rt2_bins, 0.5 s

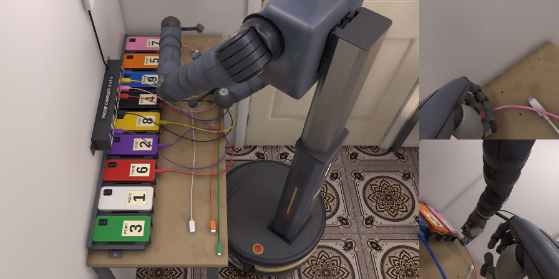R 413 13 82, 69 -43 -58, 58 -16 80, 0, tips 17 36 106, 18 58 108, 7 43 74, -10 40 66, -21 39 60. L 578 -60 21, 4 -3 -100, -69 73 -5, 0, tips 18 -41 107, 19 -53 109, 7 -45 63, -10 -43 56, -22 -42 51. Base. Camera -327 816 1144, 37 -44 -82, -76 -65 0

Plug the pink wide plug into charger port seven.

0 128 128 128 128 128 128 255 128 128 128 128 128 128 128 128 128 128 128 128 128 128 128 128 129 129 143 142 131 255 128 130 129 128 128 128 128 128 128 128 128 127 128 128 128 128 128 128
